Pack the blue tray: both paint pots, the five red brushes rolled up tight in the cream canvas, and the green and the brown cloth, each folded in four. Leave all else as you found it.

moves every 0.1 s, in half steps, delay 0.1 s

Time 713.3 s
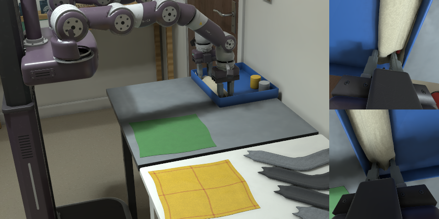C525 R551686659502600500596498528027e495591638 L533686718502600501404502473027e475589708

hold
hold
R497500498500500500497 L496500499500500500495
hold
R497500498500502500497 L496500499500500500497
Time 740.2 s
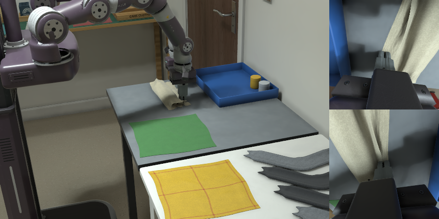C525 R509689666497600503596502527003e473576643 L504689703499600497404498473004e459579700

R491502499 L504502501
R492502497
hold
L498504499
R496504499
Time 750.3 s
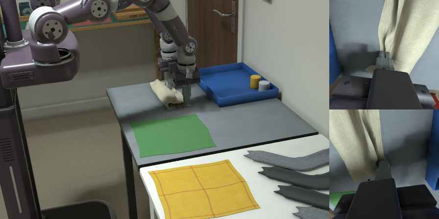C525 R513687658498600503596501527000e475574638 L497689701502600497404501473002e457573699

hold
hold
hold
R497502501
R498504499
R498504499
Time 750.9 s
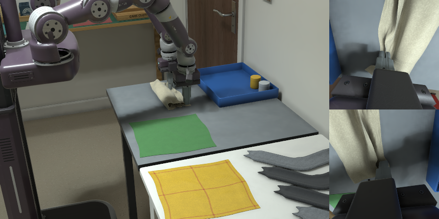C525 R513688658498600503596501527000e475575638 L497689701502600497404501473002e457573699

R500502500
R499502502
R498502499
R498498499 L498498499500500500500
hold
hold
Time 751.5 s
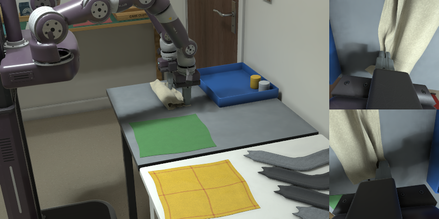C525 R513689658498600503596501527000e475575638 L497688701502600497404501473002e457573699

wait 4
R498500499
hold
R497502501
hold
hold
R498502499
R500502500
R504502501
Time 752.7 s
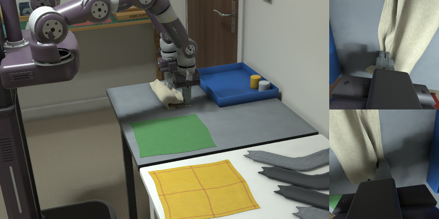C525 R513689659498600503596501527000e475576638 L497688701502600497404501473002e457573699

R508502503
R511502502
R509502504
R508502503
R508502503
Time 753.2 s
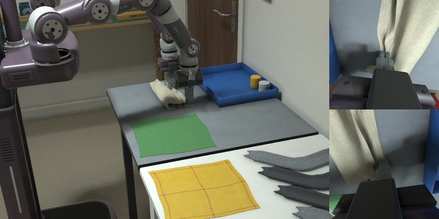C525 R516689659498600503596501527000e476578638 L497688701502600497404501473002e457573699

R509502501
R509500501
R508500503
R508502503
R508502503502500501510
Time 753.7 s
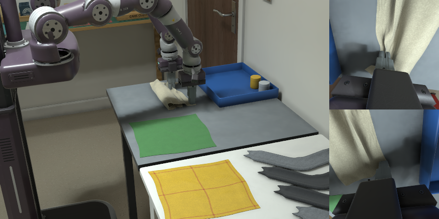C525 R518689660498600503596501527000e476580638 L497688701502600497404501473002e457573699

R504502501502500501508
R498500499500500500503
R492500497
R489502498500500500506
R488502497
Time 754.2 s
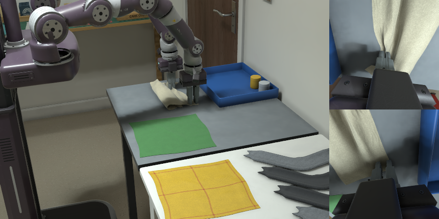C525 R518689660498600503596501527019e476580638 L497688701502600497404501473002e457573699

R489502498500500500506
R488500497
R488502497500500500507
R489502498
R489500498
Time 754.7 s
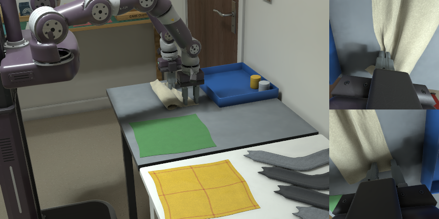C525 R516689660499600503596500527032e476578638 L497688701502600497404501473002e457573699

hold
R494502498
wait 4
R497504498
hold
R494504498501500503496
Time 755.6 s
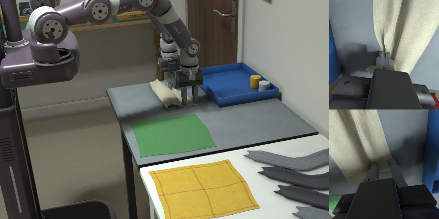C525 R516689659499600503596501527032e476577638 L497688701502600497404501473002e457573699

hold
R492504497500500500495
R491504496500500500500
R488504497499500502495
R489504495
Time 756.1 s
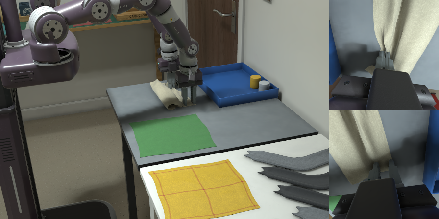C525 R515689659498600503596501527019e476577638 L497688701502600497404501473002e457573699

R491504496501500503495
R491504496
R491504496502500501496
R489504498500500500500
R489504498500500500497
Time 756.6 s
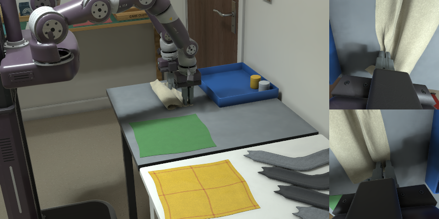C525 R513689659498600504596501527010e476576638 L497688701502600497404501473002e457573699

R489504495
R491504496499500502495
R491504496
R491504496
hold
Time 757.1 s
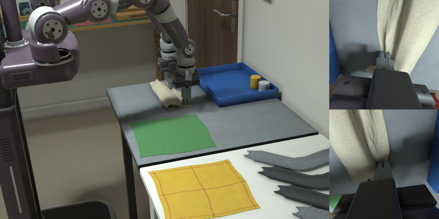C525 R512689658498600503596501527002e475575639 L497688701502600497404501473002e457573699

hold
hold
hold
hold
R494498498 L497494501
R492492497 L497490501
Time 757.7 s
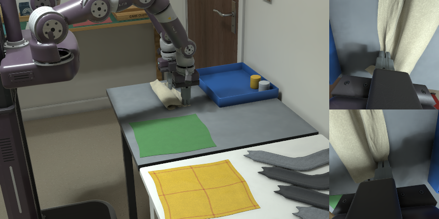C525 R512689658498600503596501527002e475575639 L497688701502600497404501473002e457573699

R491482496 L498480499
R489470495 L498472499
R486462496501500498500 L496464499499500502500
R483460496 L491462499
R482460495 L486462496501500503500
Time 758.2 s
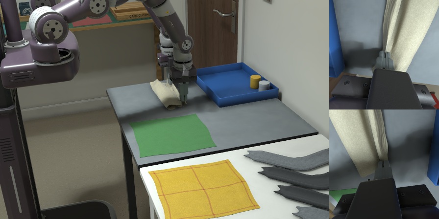C525 R509682657499600504596500527002e473566638 L497681701501600497404500473002e456566699

R478462493499500504500 L482464495499500504500
R476464494 L477464495
R472466491499500504500 L473466494498500503500
R468468491498500503500 L468468491499500504500
R466472490497500505500 L466472490498500506500
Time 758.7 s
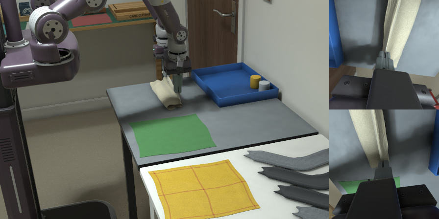C525 R503673656496600503596503527002e470557637 L491672699499600496404497473002e452557698

R464478489498500506500 L463478490498500506500
R462482489498500506500 L461484491498500506500
R460486488498500506500 L460486488498500506500
R458490487498500506500 L457490489498500506500
R458496487498500506500 L457496489498500506500
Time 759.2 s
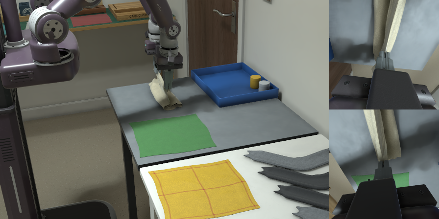C525 R493668653491600502596508527002e466550636 L481668696494600494404492473002e449551697

R457500489498500506500 L457500489498500506500
R457506489498500506500 L457506489498500506500
R457510486497500508500 L457510489498500506500
R460512488498500506500 L459514490498500506500
R460516488498500506500 L459516490498500506500
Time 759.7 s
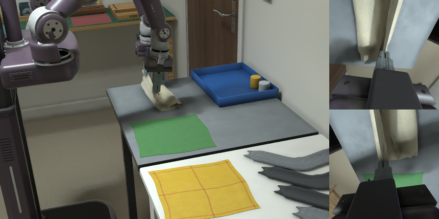C525 R482670650486599500595514527002e465549636 L471670693488599493405487473002e448550696

R462520489498500506500 L462520489498500506500
R464522489497500505500 L463522490498500506500
R466524490497500505500 L465524491498500506500
R468526491498500506500 L468526491498500506500
R470526490 L471526493
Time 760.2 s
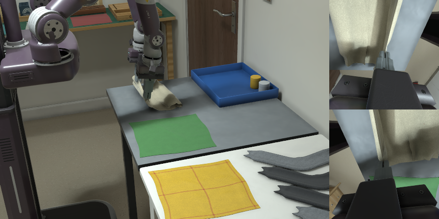C525 R473677648481598499595519526002e466553638 L462677691483598491405481473002e449554695

R475522491499500504500 L476522494499500504500
R480516494 L482516495
R488510497499500502500 L488510497
R492504497
L496500499
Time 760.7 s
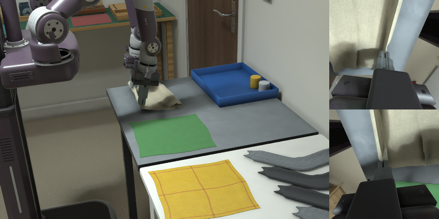C525 R469681646478598498594521526002e467557639 L458681690481598491406479473002e451557694

hold
hold
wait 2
R500496500 L500496500
R502492501 L502492501
R506484502499500497500 L503488502
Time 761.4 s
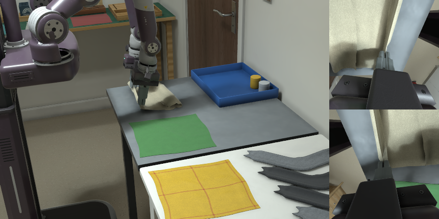C525 R470680646478598498594521526002e467556639 L458680690481598491406479473002e450557694

R509478501 L505484503501500498500
R512474503499500497500 L508480503
R514472504501498496500 L511476502501500496500
R514472504 L512476503
R515472503502500497500 L511476505501500496500
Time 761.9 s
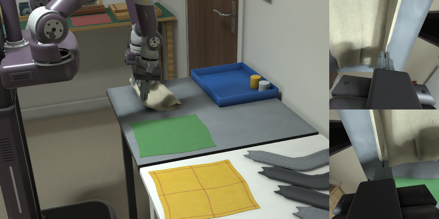C525 R473675647481598498594518527002e464551638 L460676690483598491405482473002e448552694

R517474504 L514476504
R518474505501500496500 L514476504502500497500
R520474506499500494500 L516478505502500497500
R520474506501500496500 L517478504502502494500
R520476506501500496500 L518480505
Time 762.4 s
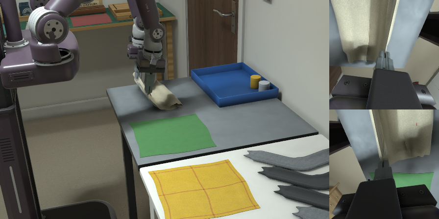C525 R478668649485599499595515527002e463546636 L464670692486599492405485473002e446548695

R523478505502500494500 L518480505501500496500
R523480505502500494500 L520482506502500494500
R524482506 L522484507503500495500
R526482507501500496500 L523484505503500495500
R526484507502500494500 L523486505501500496500
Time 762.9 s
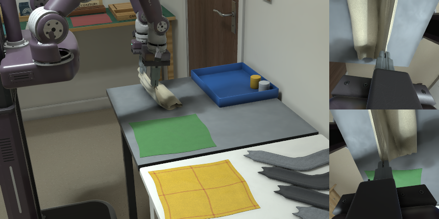C525 R484663651489599500596511527002e462544635 L470666693491599494404489473002e445546695

R526486507502500494500 L524486506501500496500
R528486509502500494500 L524488506502500494500
R528488509502500494500 L524490506
R528492509 L524492506502500494500
R526494507501500496500 L522494507
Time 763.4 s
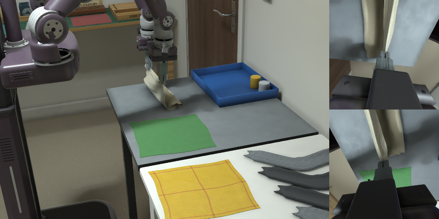C525 R492660653493600502596506527002e462544634 L477663695495600495404494473002e445545696

R523494505501500496500 L520496506501500496500
R517494504502500497500 L514496504
R511496502 L508496503501500498500
R504498501501500498500
hold
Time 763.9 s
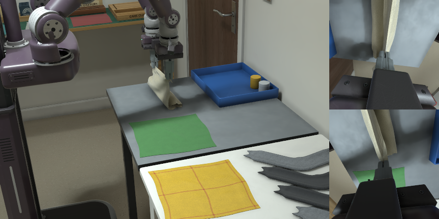C525 R497659654495600503596504527002e463545634 L481662696497600496404496473002e445546696

L498498499
hold
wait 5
R500496500 L500496500
R502492501 L502492501
R502490501 L504490501
